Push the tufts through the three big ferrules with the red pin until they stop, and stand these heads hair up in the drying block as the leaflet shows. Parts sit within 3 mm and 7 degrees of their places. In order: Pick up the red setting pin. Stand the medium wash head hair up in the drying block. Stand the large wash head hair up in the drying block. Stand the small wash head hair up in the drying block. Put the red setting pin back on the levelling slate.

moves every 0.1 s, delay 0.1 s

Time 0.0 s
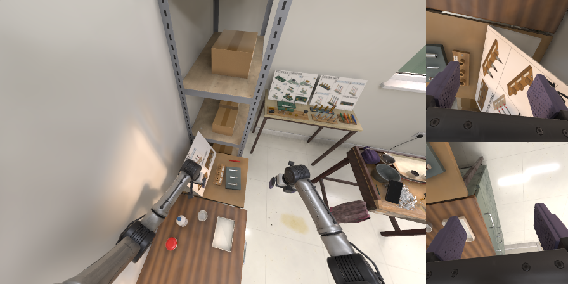C554 R590689316500600500597500477094e601636235 L475698326500600500403500523094e431655257

hold
B500496496
B500487487
B500474475
B501460463
B502449452
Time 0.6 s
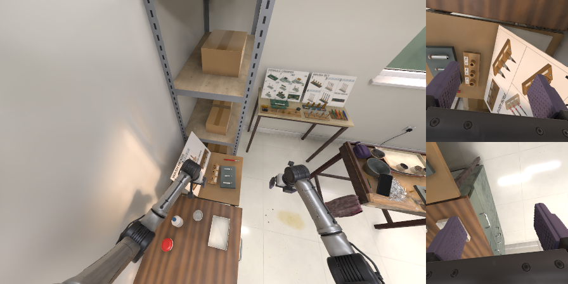C554 R590690316500600500597500477094e598636237 L474698326500600500403500523094e428655256

B503442445
B506437440
B510435438
B512437439
B514443444
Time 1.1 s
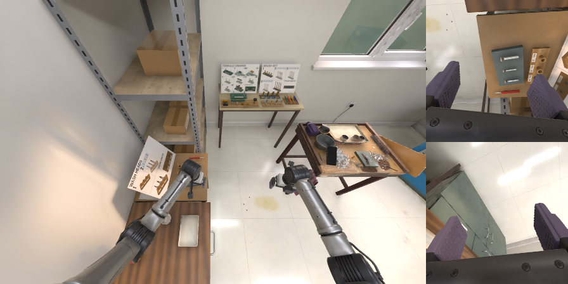C554 R590689316500600500597500477094e601636235 L475699326500600500403500523094e431655257

B514451451
B513461461
B510473472
B506486485
hold
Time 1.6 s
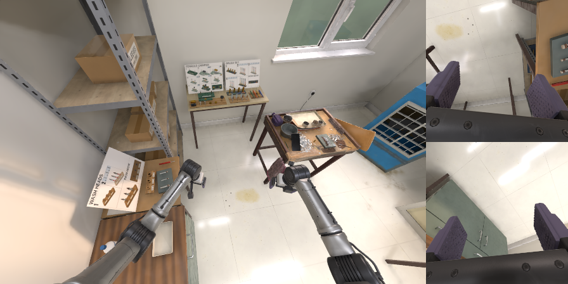C554 R591689316500600500597500477094e599636236 L475698326500600500403500523094e430655256

hold
hold
hold
hold
hold
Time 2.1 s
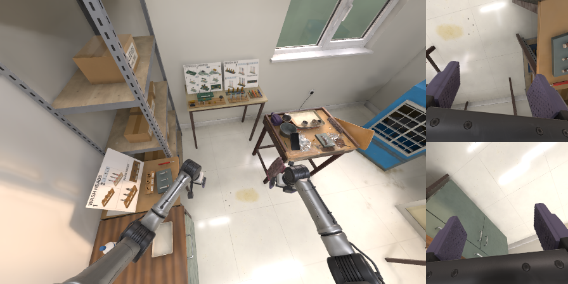C554 R590689316500600500597500477094e601636235 L475698326500600500403500523094e431655257

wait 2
L501498503500499500500
L503495507501497499500e498496509
L506491512501496499500e494492516
L507489516501494499500e493489522
L508486520502492499500e492485527
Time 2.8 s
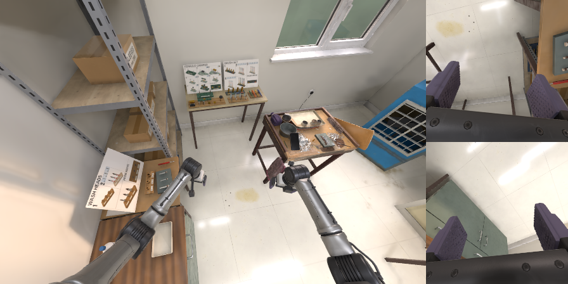C554 R590689316500600500597500477094e601636235 L476697328501600501402501520094e430654260

L506483523502489499500e490481531
L503480526501486499500e488476535
L500477529501483499500e487472538
L495476531500481500500e485467538
L489474532500478500500e483462538
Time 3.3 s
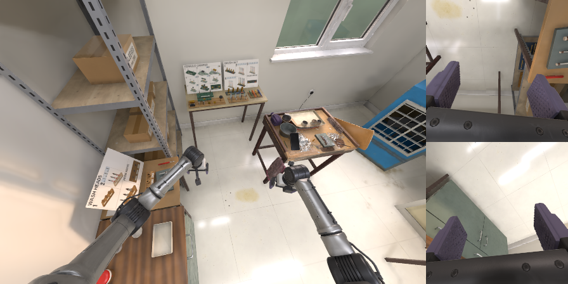C554 R590690316500600500597500477094e601636235 L478687341501600504400501498094e425643277

L481472533500474501500e481458537
L474470534500471501500e479455534
L468468535500468501500e478453531
L462466534500465501500e478451527
L457464533501463501500e477451521
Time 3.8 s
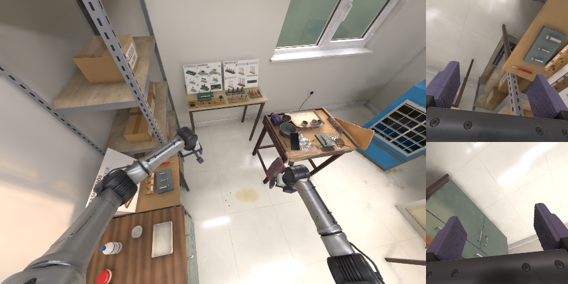C554 R590689316500600500597500477094e601636235 L468673358498600504413500451094e415621295

L453462531501462501500e477451516
L451461528501462500500e477453512
L451461525502463499500e477456507
L452463522503464498500e478461503
L455465518503466497500e480463502
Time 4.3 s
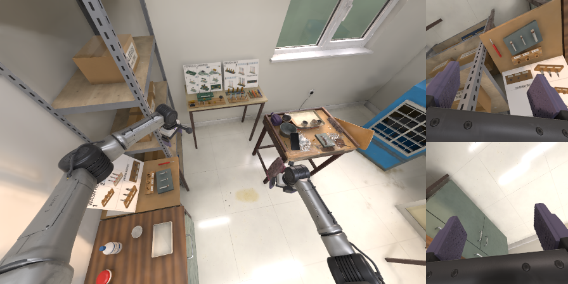C554 R590689316500600500597500477094e601636235 L446655373495600503457500410094e403596304

L459469514502470497500e483468500
L464472511502474497500e485474498
L471478508502479498500e488481497
L477483505501484498500e490485496
L485489503501489498500e494491499
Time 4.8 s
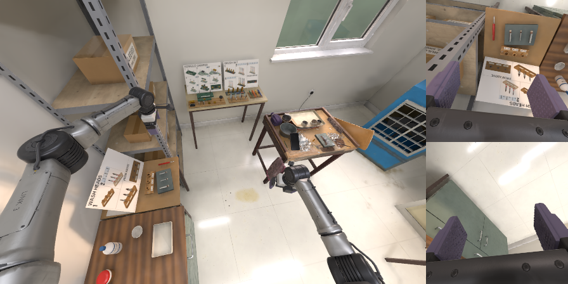C554 R590690316500600500597500477094e601636235 L423637381497600505515506401094e394581303

L493494502e497495499
hold
L500500500500500500500
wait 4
R500501500 L500501500
R500504500e500505500 L500504500e500504500
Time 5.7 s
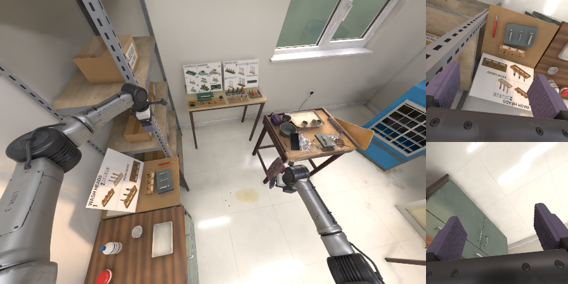C554 R590690316500600500597500477094e601636235 L419634382499600506525506403094e392578303

R500508500e500509500 L500508500e500508500
R500512500e501513500 L500511500e500512500
R500514500e501515500 L500514500e500514500
R500517500e500518500 L500517500e500518500
R500520500e500520500 L500521499e500520500
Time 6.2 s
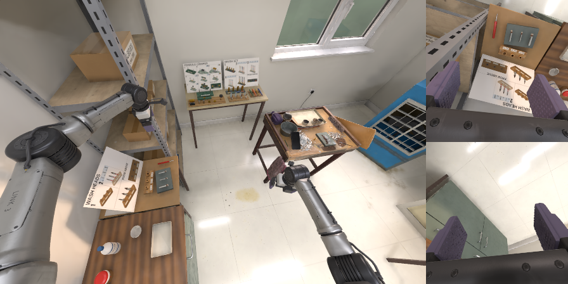C554 R590690316500600500597500477094e601636235 L419634382499600506525506403094e392578303

R500524500e499522500 L500524500e500523500
R500526500e499523500 L500526500e501524500
R500526500e499523500 L500526500e501524500
R500524500e499523500 L500524500e500523500
R500523500e500522500 L500523500e500523500
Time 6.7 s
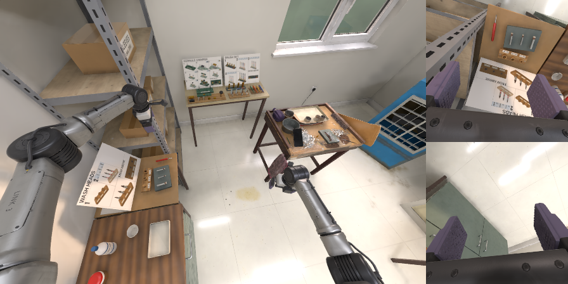C554 R590691316500600500597500477094e600636235 L419636382499600506525506403094e393579303

R500522500e500522500 L500522500e500522500
R500521500e500522500 L500522500e500522500
R500521500e500522500 L500521500e500522500
R500522500e500521500 L500522500e500522500
R500521500e500521500 L500521500e500521500
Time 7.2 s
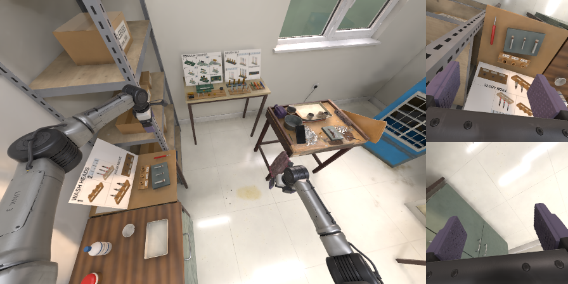C554 R590691316500600500597500477094e600637235 L419636382499600506525506403094e393579303

R500520500e500521500 L500520500e500520500
R500521500e500521500 L500521500e500521500
R500521500e500521500 L500521500e500521500
R500521500e500521500 L500521500e500521500
R500520500e500521500 L500520500e500520500
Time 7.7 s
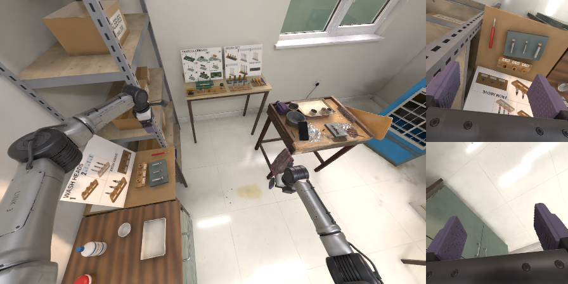C554 R590691316500600500597500477094e600638235 L419636382499600506525506403094e393580303

R500520500e500521500 L500520500e500520500
R500520500e501521500 L500520500e500521500
R500522500e500522500 L500522500e500522500
R500522500e500522500 L500522500e500522500
R500523500e500522500 L500523500e501522500
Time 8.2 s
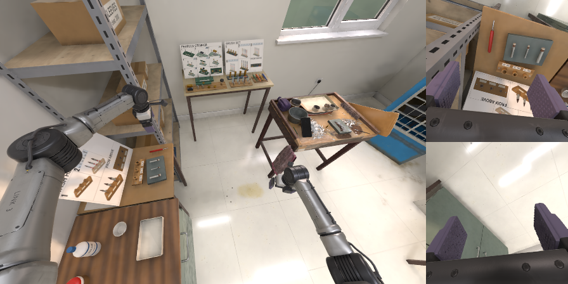C554 R590691316500600500597500477094e600638235 L419636382499600506525506403094e393580303

R500522500e500522500 L500522500e500522500
R500521500e500521500 L500520500e500522500
R500520500e500520500 L500519500e500521500
R500519500e500520500 L500520500e500520500
R500521500e500521500 L500522500e501520500
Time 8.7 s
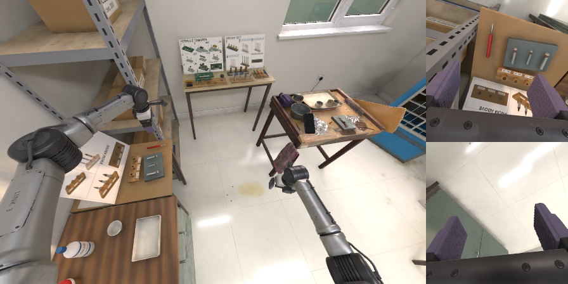C554 R590691316500600500597500477094e600637235 L419636382499600506525506403094e393579303

R500521500e500521500 L500521500e500521500
R500521500e500521500 L500520500e500521500
R500521500e500521500 L500521500e500521500
R500521500e500521500 L500522500e500521500
R500521500e500521500 L500521500e500521500
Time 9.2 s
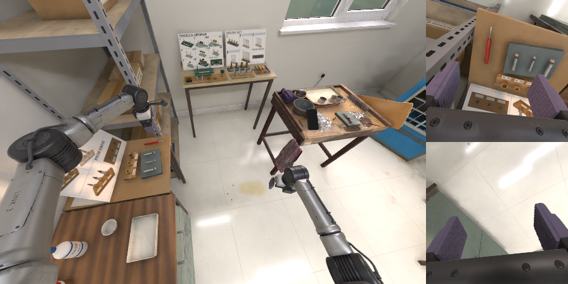C554 R590691316500600500597500477094e600637235 L419636382499600506525506403094e393579303

R500520500e501521500 L500520500e500521500
R500521500e501521500 L500520500e500521500
R500522500e500522500 L500522500e500522500
R500523500e499522500 L500523500e500522500
R500522500e500521500 L500522500e500521500
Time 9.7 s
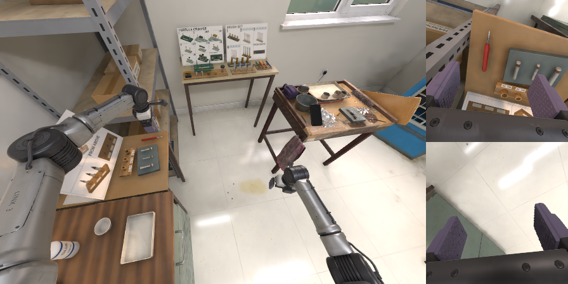C554 R590691316500600500597500477094e600637235 L419636382499600506525506403094e393579303

R500521500e500521500 L500520500e500521500
R500520500e500521500 L500520500e500521500
R500518500e501521500 L500519500e500520500
R500516500e502521500 L500516500e500519500
R500512500e502517500 L500512500e500515500
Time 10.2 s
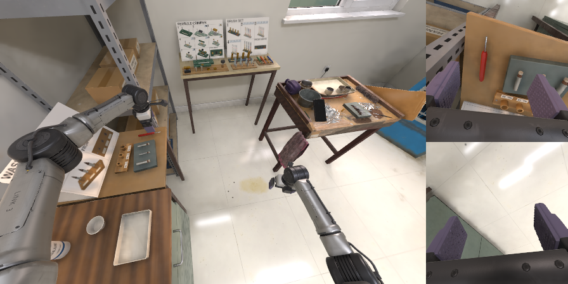C554 R590691316500600500597500477094e600638235 L419636382499600506525506403094e393580303

R500509500e501511500 L500509500e500510500
R501505500e500505500 L500506500e500505500
R500503500
hold
hold
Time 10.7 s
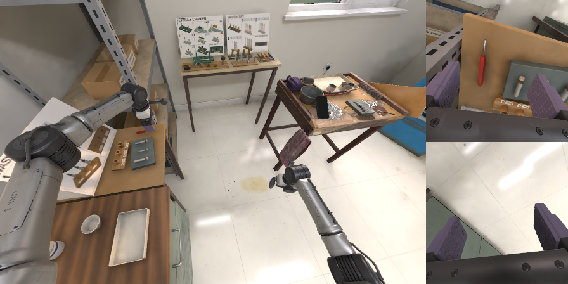C554 R591689316500600500597500477094e601636235 L419634382499600506525506403094e392578303

R500501500
hold
L499501500500500500460
L496506502500500500460
L492511503500500500460
L490516504
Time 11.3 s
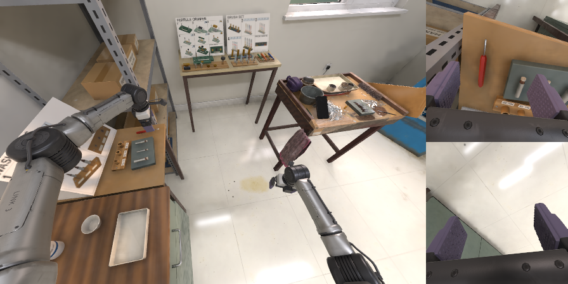C554 R590689316500600500597500477094e601636235 L418636382499600506525506403094e392578303

L488519505
L486524506500500501460
L486525506500500501460
L487525506500500500460
L489524505
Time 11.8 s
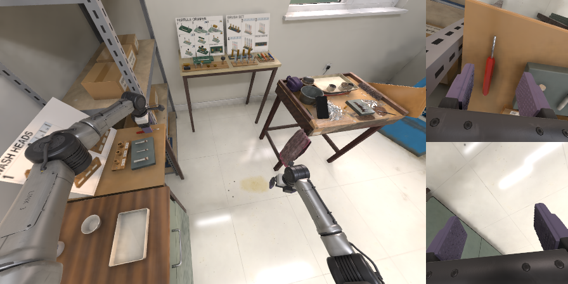C554 R590689316500600500597500477094e601636235 L411647385498600506525506403055e396584304

L492522503
L496518502
L498514501
L499510500
L499506500
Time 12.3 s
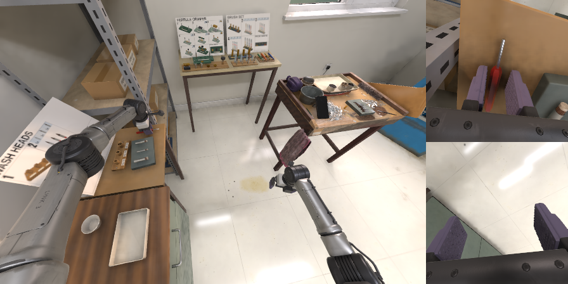C554 R590689316500600500597500477094e601636235 L408656386499600506525506403028e402590305

hold
hold
R500500500500500500460 L500503500501500501471
R500500500500500500460
R500500500500500500460
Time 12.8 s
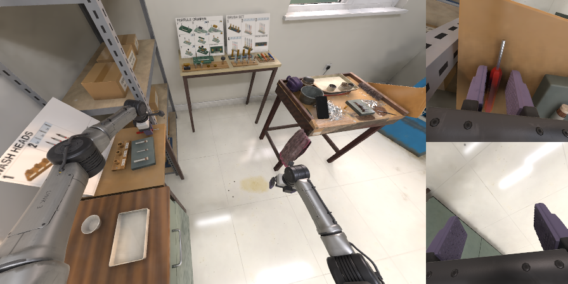C554 R590690316500600500597500477094e601636235 L408657386498600506525506403028e402590305

L499503500500500500500
R501500500500500500460
R501500500500500500460
R500500500500500500461
hold
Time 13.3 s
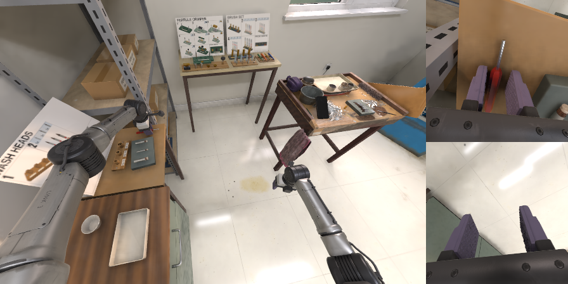C554 R590690316500600500597500477054e601636235 L408657386499600505525505403028e402590305

hold
hold
hold
hold
R499499499501500500500 L500501499
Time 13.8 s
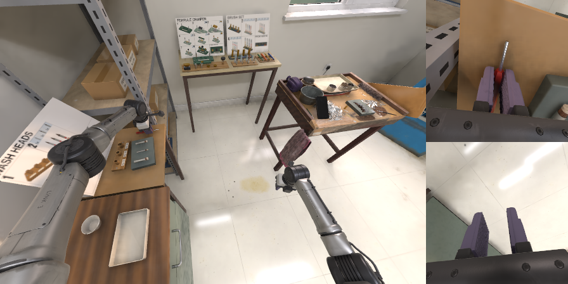C554 R590690316500600500597500477028e601636235 L408657386498600505525506403012e402590305

R492493500504498502500 L500495499
R484487501507496504500 L500488499
R477483503509494506500 L501480499
R472480504511493507500 L503475498500500498500
R468476504513492508500 L507472494500501496500e480484493
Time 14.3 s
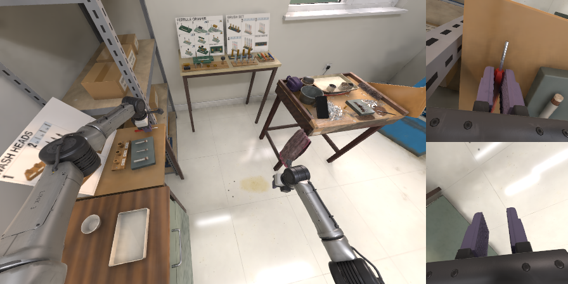C554 R583684317493599511598508484028e601637232 L408651386498600506525506403012e400588304

R466474504515491509500 L510471489499502493500e478483493
R464473504515491510500 L515470484499504491500
R464472505515491510500 L519470481499504489500
R464472505515491509500 L522470480499504487500
R464472504515491509500 L523472479499505486500
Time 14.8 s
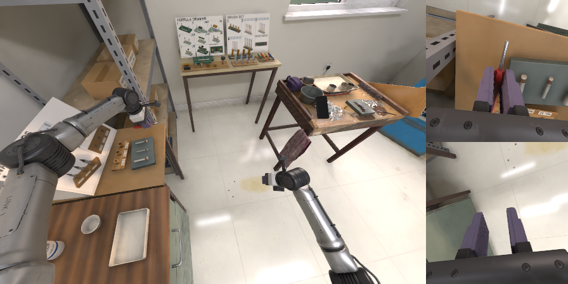C554 R565669319474591534597526504028e601641227 L416636379513599505521502402012e388581300

R464471504515491509500 L523474478499505486500
R464471504515490510500 L523475478499505487500
R464471504516490510500 L523476478499505486500
R465471503516491509500 L523477479499505486500
R464471503515491509500 L523478478499505486500
